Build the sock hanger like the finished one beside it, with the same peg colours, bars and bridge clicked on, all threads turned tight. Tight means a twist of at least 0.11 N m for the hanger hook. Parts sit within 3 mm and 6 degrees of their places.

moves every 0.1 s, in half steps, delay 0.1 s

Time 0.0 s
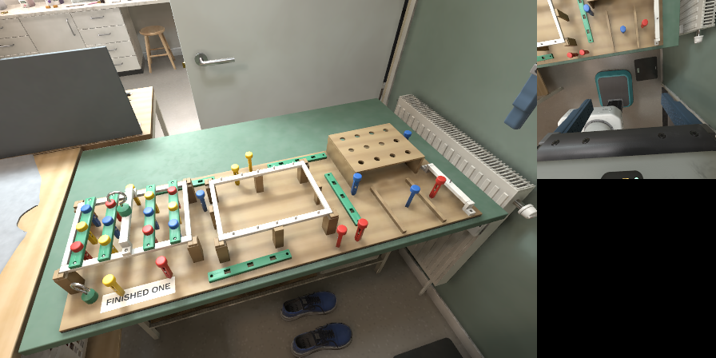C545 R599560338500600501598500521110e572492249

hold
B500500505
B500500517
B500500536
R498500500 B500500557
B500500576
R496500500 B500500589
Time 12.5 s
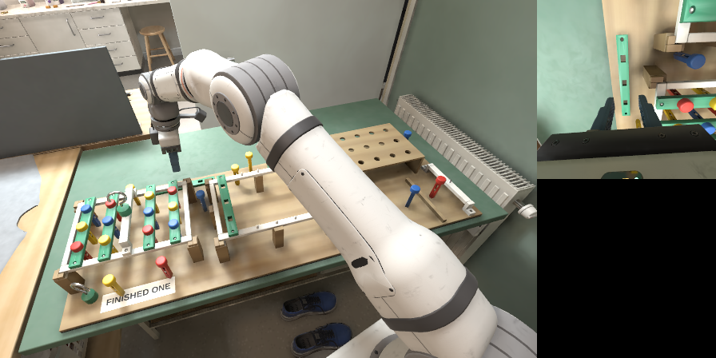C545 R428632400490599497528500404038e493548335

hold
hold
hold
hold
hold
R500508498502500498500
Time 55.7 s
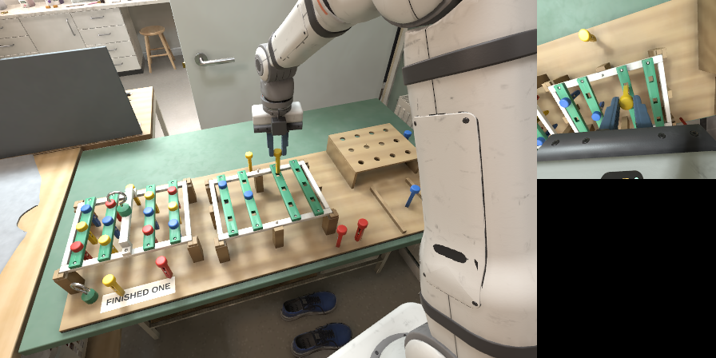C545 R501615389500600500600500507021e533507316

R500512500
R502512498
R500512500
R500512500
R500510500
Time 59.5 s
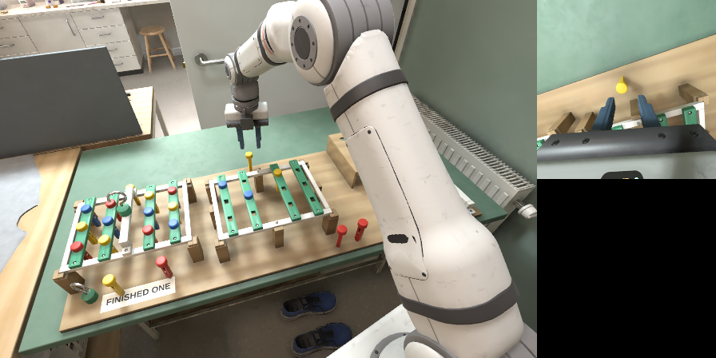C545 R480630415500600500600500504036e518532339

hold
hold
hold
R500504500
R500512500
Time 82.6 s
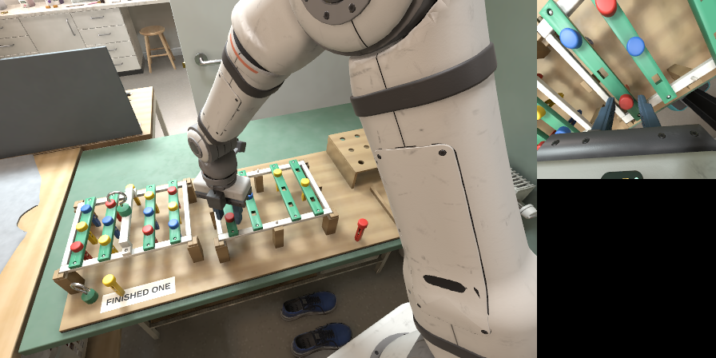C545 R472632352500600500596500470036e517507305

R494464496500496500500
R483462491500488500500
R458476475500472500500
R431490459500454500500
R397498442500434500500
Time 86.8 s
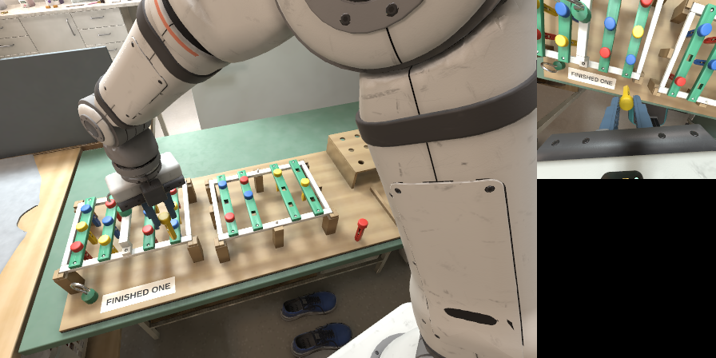C545 R451608338498600500587501549021e518502292

R638506571500558500500
R632512570500556498500
R617522561500548498500
R594530549502540498500
R561530531502526500500
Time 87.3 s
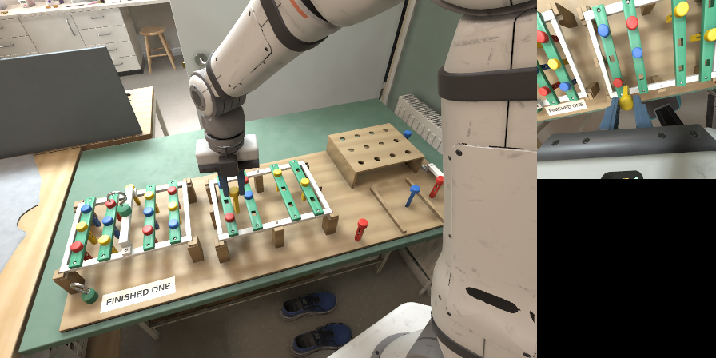C545 R482611353498600500600502507021e531499295

R533520517500514500500
hold
hold
R500500500
hold
hold
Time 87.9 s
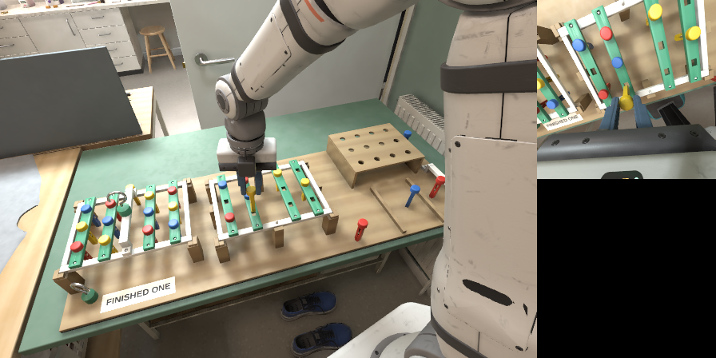C545 R486614356498600500600502500021e531499296

R500502500502502498500
R500504500502504498500
R500508500
R500512500
R500512500
R500512500
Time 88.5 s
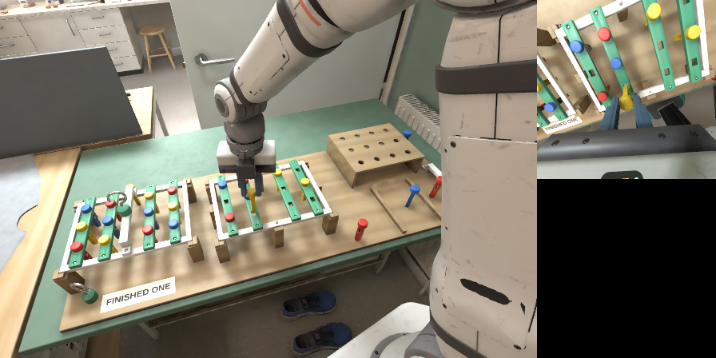C545 R486616356499600501600501499021e530500297

R500512500
R500512500
R500512500
R500510500
R500508500
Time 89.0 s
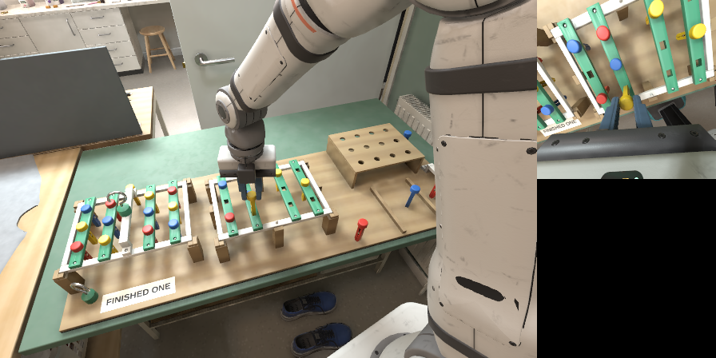C545 R486619356499600501600501499021e529500299

R500504500500500498500
hold
hold
R502504500
R502522500
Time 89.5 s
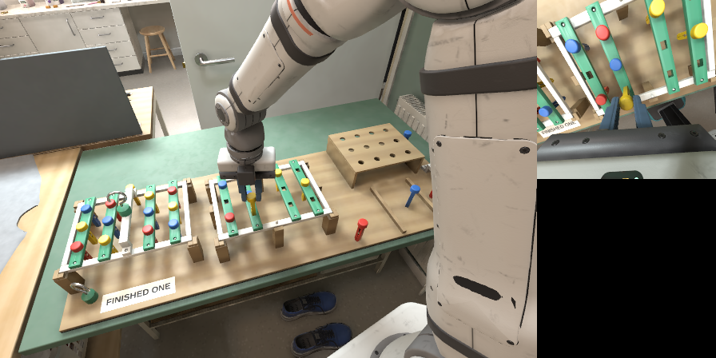C545 R486620356500600501600500499021e529501299

R502542500
R500558500
R500562500
R500552500
R500538500
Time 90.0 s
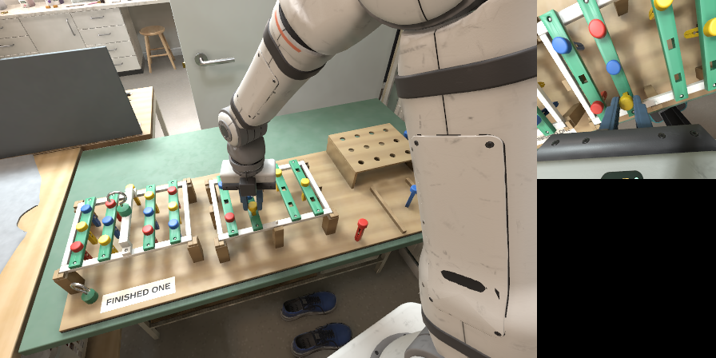C545 R486630356500600501600500499021e524504305

R500520498
hold
hold
R500506498
R500500498500500500515
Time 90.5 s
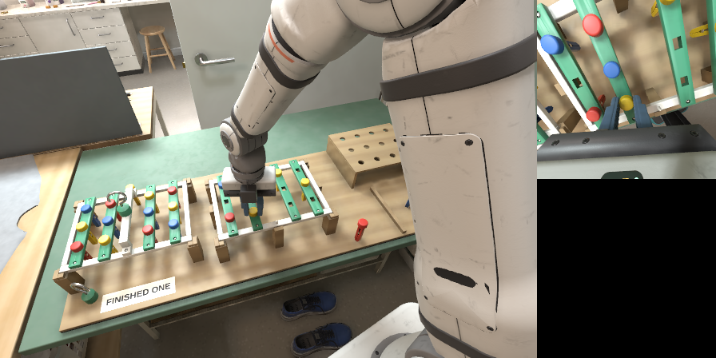C545 R486633356500600501600500499021e523505306

hold
hold
hold
R500496502
R500488502
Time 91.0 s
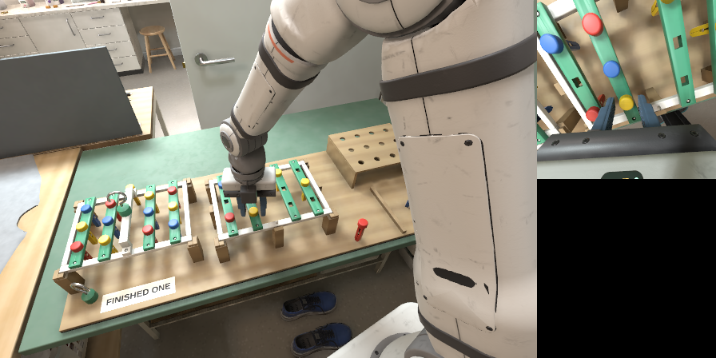C545 R486633356500600501600500499036e524505306

R502476500
R506466498
R516462499500498500500
R542474497500494500500
R572488492500490500500
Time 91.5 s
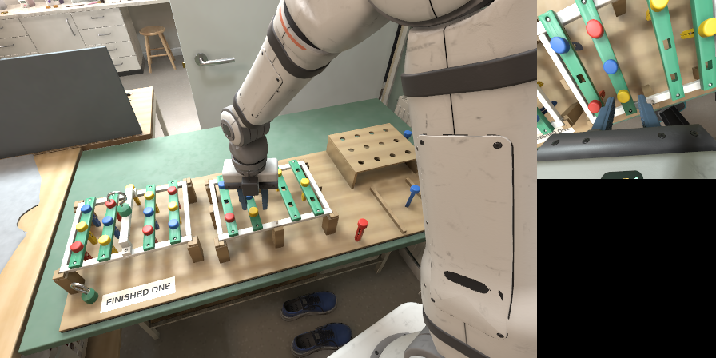C545 R489626356500600501600500500036e528501301

R606498490500486500500
R629500488500482500500
R645502484498480500500
R649506484498480500500
R647514486500480498500
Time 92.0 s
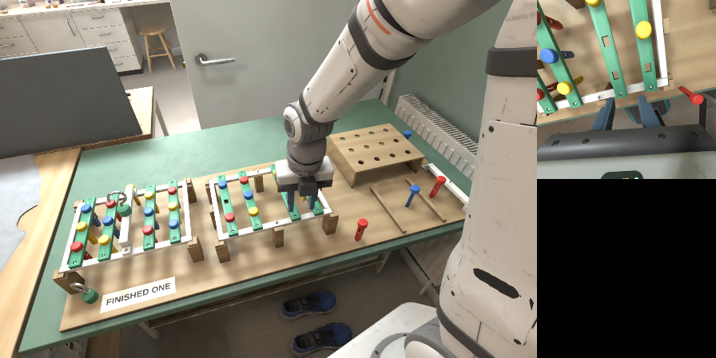C545 R521626352499600501599501515036e543497295

R643520487500480498500
R625524488500482498500
R600524490500486498500
R564518493500490498500
R534510497
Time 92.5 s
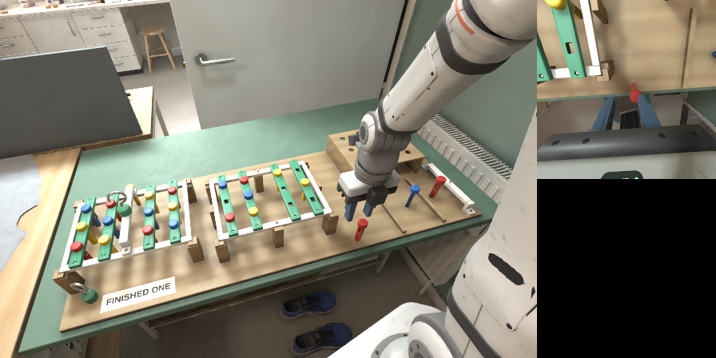C545 R549631350499600500596501529036e552496296

hold
R504502500
hold
R500500500
hold
R500502500
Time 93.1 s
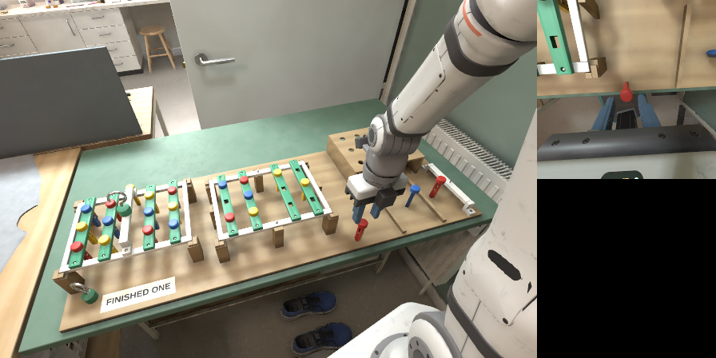C545 R551632350500600500596500529036e552497296

R500508500
R500518500
R500528500
R502530500
R502524500
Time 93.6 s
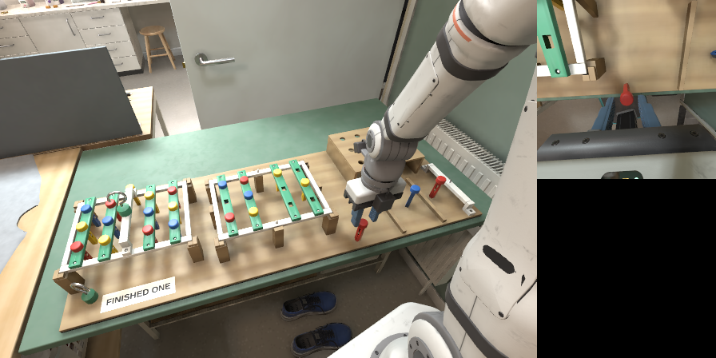C545 R551637350500600500596500529036e552498301

R500512500502500500480
hold
R500500500
hold
hold
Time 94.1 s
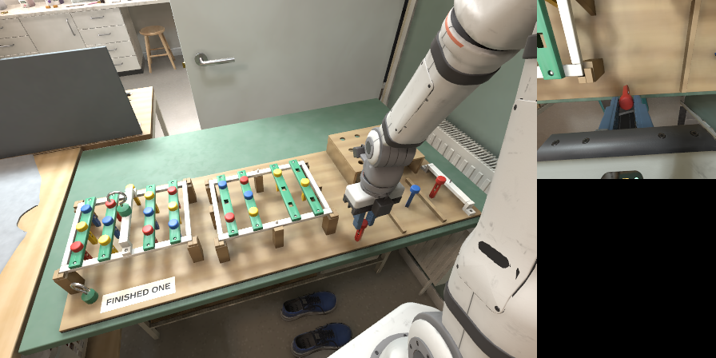C545 R551638350500600501596500529022e552499303

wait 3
R500486500
R498466500
R492430503500502500500
R478402506498506500500
R443392517498512500500
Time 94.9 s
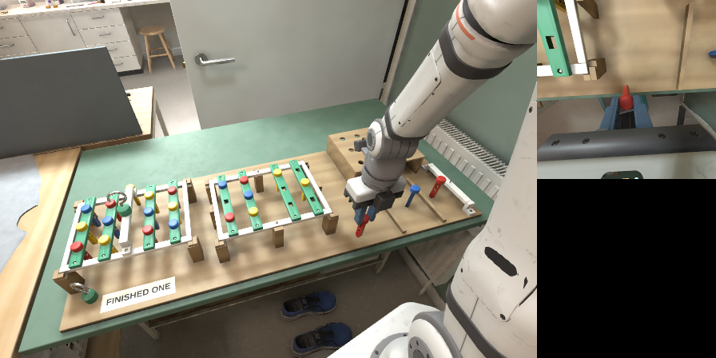C545 R550629350500600501596500528021e552495291

R408404527500520500500
R373438538500528500500
R355472542498534502500
R361496541498532502500
R382506535500526502500
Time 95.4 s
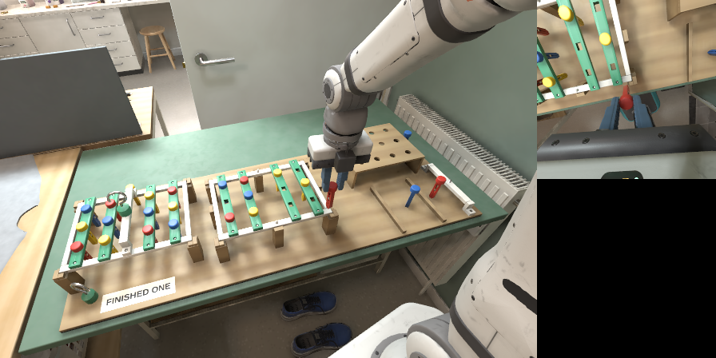C545 R523612358500600500600500507021e545495290

R422512522500518502500
R457514511500510502500
R484510505
hold
hold
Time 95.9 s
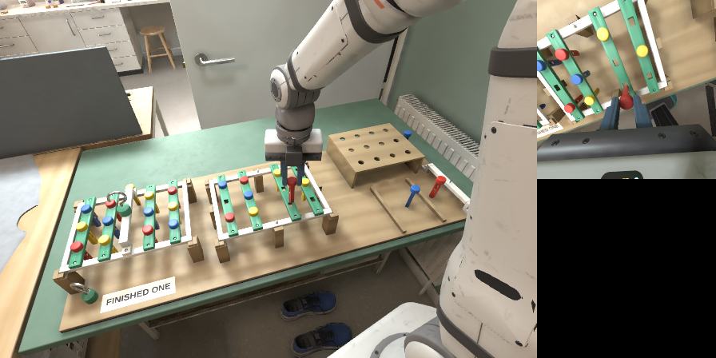C545 R509614362500600500600500496021e540497296

hold
hold
R500504500500502500500
R500506500
R500510500500502500500
R500512500500502500500
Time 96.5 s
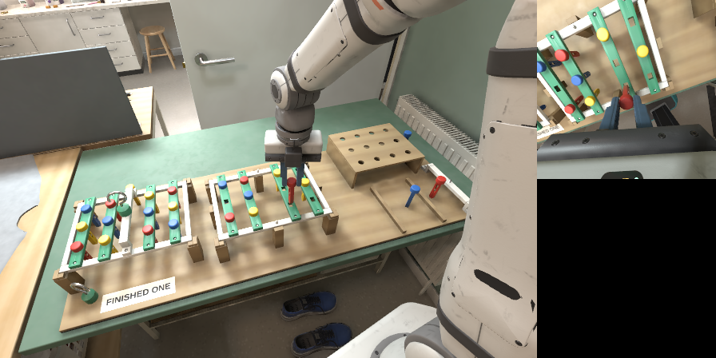C545 R509615362499600500600501495021e540497296

R500512498
R500512500
R500512500
R500512500
R500512500
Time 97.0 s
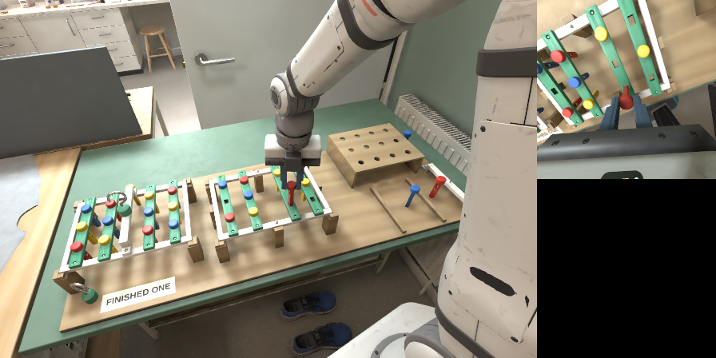C545 R508618362499600500600501495021e539498298

R500510498
hold
hold
R500502500
hold
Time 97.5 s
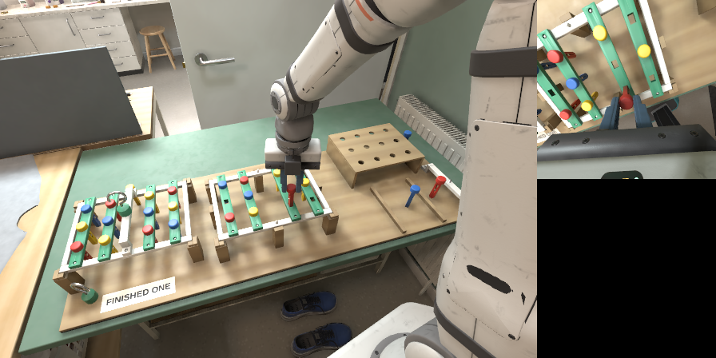C545 R508619362499600501600501495021e538498299

hold
R500514500
R500536500
R500554500
R500562500
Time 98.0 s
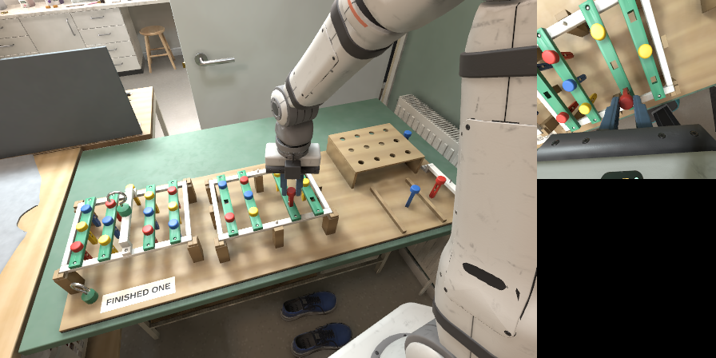C545 R508625362499600500600501495021e537500303

R500556500
R500542500
R500524500
hold
hold
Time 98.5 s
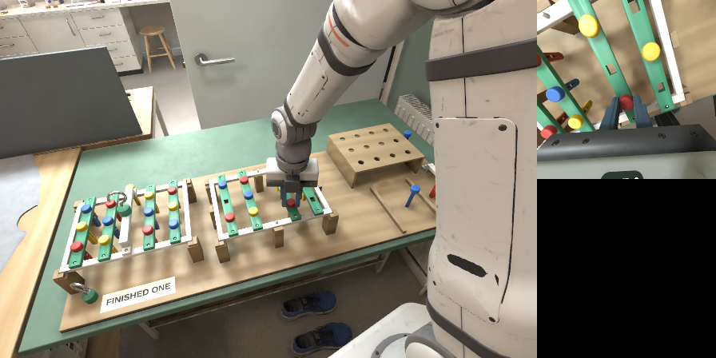C545 R508633362499600501600501495021e534503308

R500506500
R500502500498500500515
R500500500
R500500500500500500500
hold
R502496498
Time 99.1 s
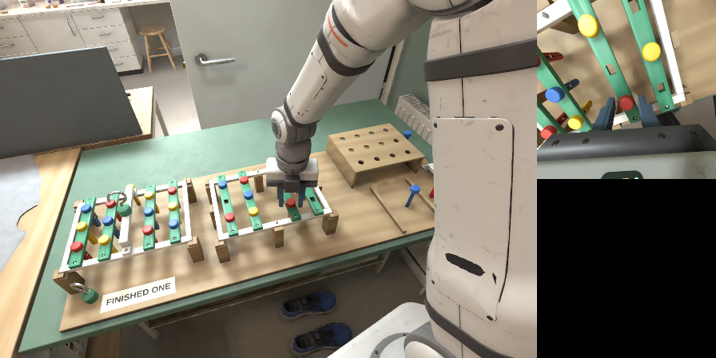C545 R508633362499600500600501495036e534503308

R500486500
R502476500
R506466502500502500500
R518464503500504500500
R547474508500512500500
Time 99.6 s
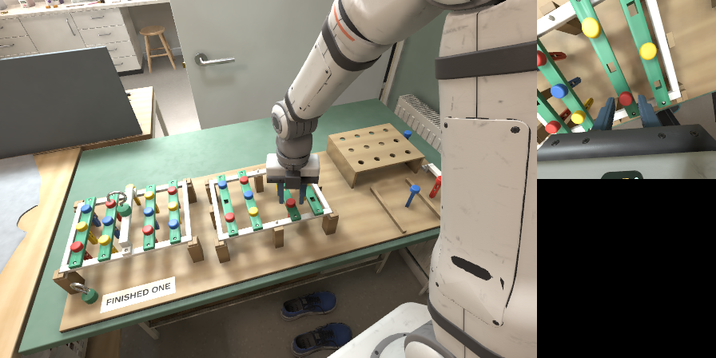C545 R509628362499600500600501494036e537500304

R579490514500522500500
R614500519500532500500
R634500523500538500500
R648500524500540498500
R650500524500542498500
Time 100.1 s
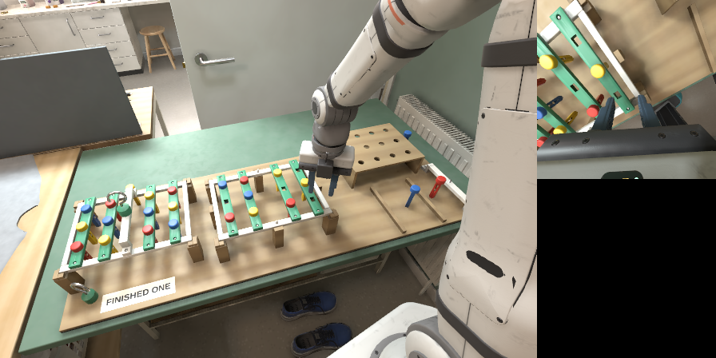C545 R534625366499600500595501470036e548499304

R653506526500542498500
R653510526500542498500
R652518524500542498500
R646522524500540498500
R628522522500536498500
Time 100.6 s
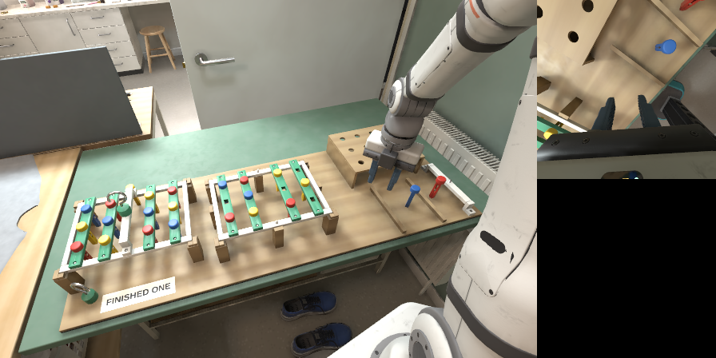C545 R572628372499600500579501438036e563502310

R606520518500528498500
R567514513500518498500
R537508507500510498500
hold
hold
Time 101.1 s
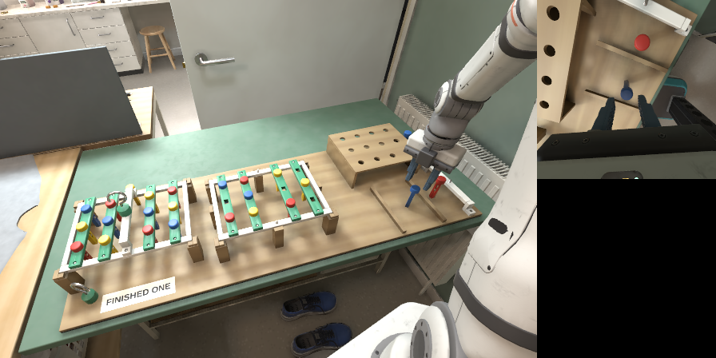C545 R592632376500600500566500425036e570506315

R500500500
hold
hold
R500506500
R500512500
R498524500
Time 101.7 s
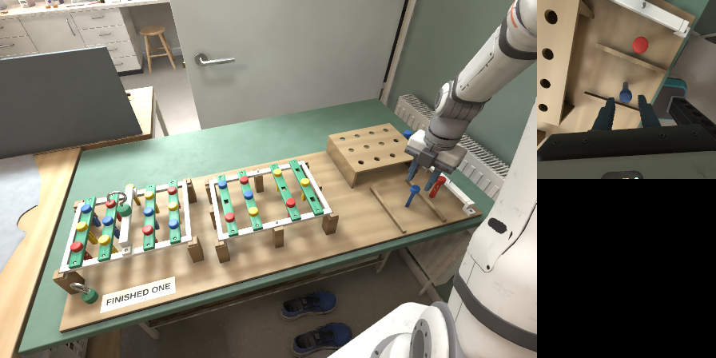C545 R592633376500600500566500425036e571506316

R498530502
R500528502502500500500
R500518500502500500480
R500508498
hold
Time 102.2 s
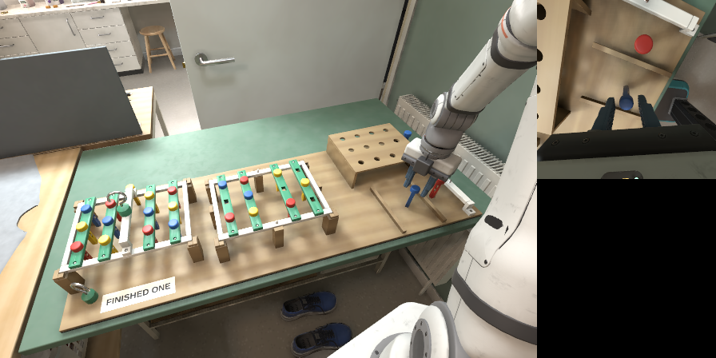C545 R592638376500600501566501425035e572508319

hold
hold
hold
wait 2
R494486500500498500500
R482468497500494500500
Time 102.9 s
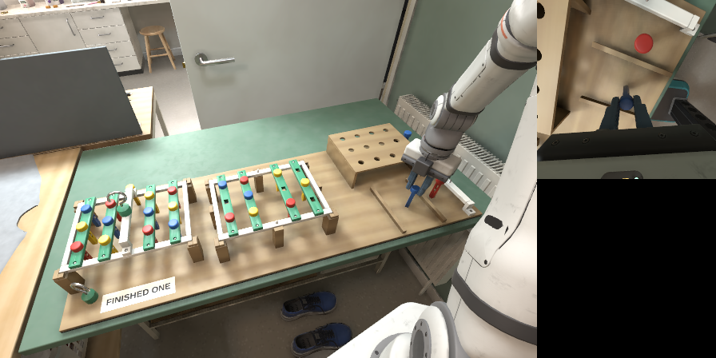C545 R591638376500600501566501425021e571508318

R451434492500482500500
R419408486500470500500
R384396483498458500500
R362402481498450500500
R350434478498446500500
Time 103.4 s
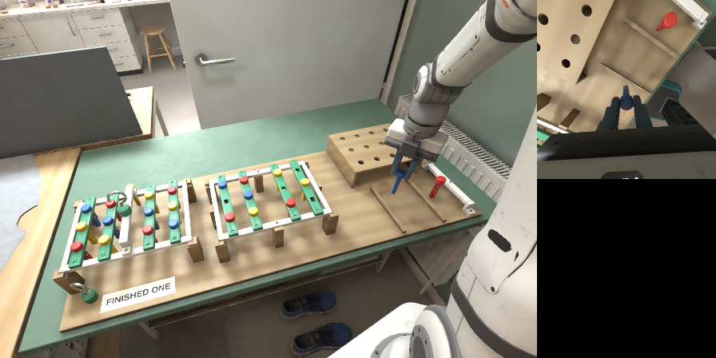C545 R569617373501600501584500446021e558498302

R346466476500444502500
R348490476498444502500
R352498478498446502500
R370504480498452502500
R394506484500462502500
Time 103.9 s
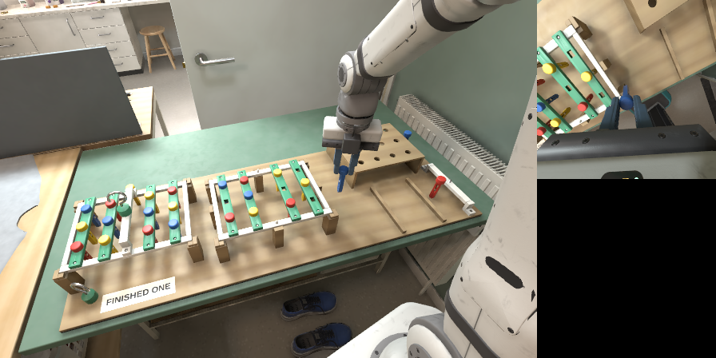C545 R532612367501600500599499490021e547496295

R431510491500474502500
R464512497500486502500
R486510499
hold
hold
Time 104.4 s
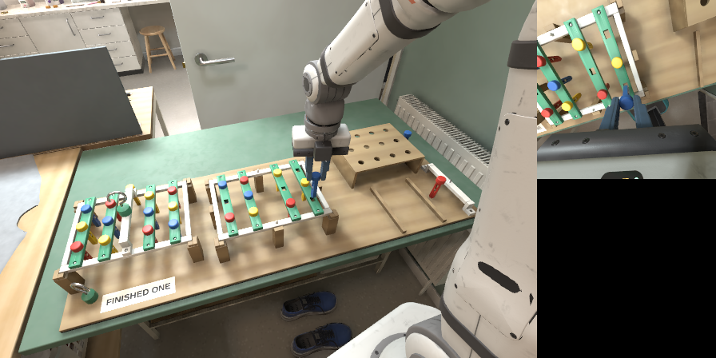C545 R523614366500600500600500502021e544497296

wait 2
R500502500
R500504500498502498500
R500508500
R500510502
R500512500
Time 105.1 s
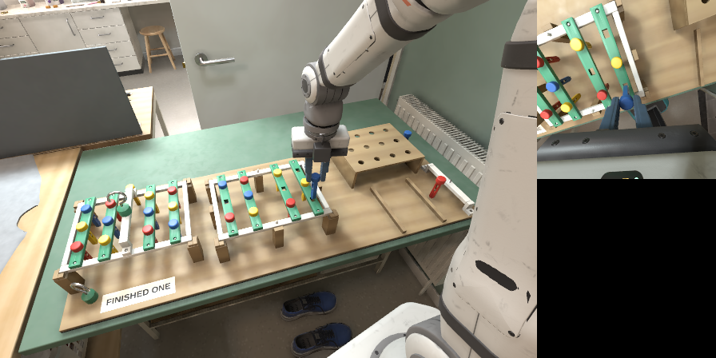C545 R523616366501600499600499501021e544497298

R502512500
R500514500
R500512500
R500512500
R502510500
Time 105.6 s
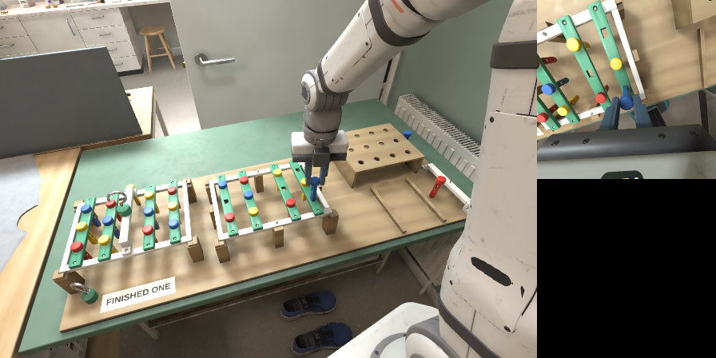C545 R523619366500600500600500501021e543498300

hold
hold
hold
R500522498
R500544500
R500562500
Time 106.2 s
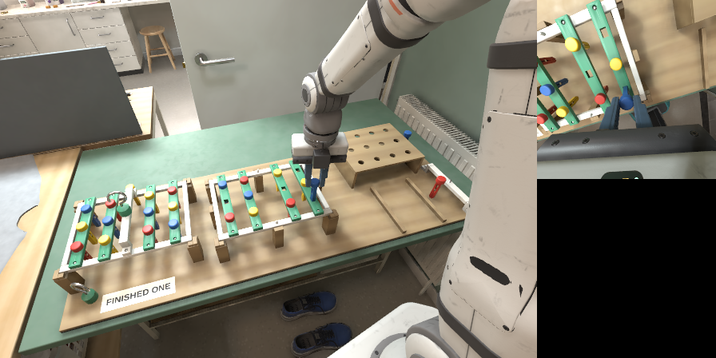C545 R523622366500600500600500501021e542499303

R502564500
R502554500
R502538500
R500520500
hold
